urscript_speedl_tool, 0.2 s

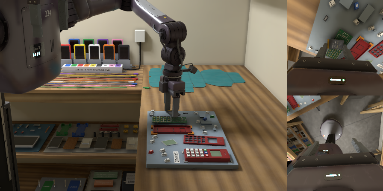R -221 129 889, 0 100 0, -29 0 -96, 110. L 101 477 1245, 0 100 0, 39 0 -92, 52. Base. Camera 530, 0 32 95, 100 0 0

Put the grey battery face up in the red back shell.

speedl(in_tool([0.000, 0.000, 0.000, 0.00, 0.00, 0.00]), a=5) # right
rq_move(0) # right
speedl(in_tool([-0.054, 0.075, -0.002, -0.03, -0.01, 2.02]), a=5) # left
rq_move(141) # left
set_base([0.000, 0.000, 0.00])
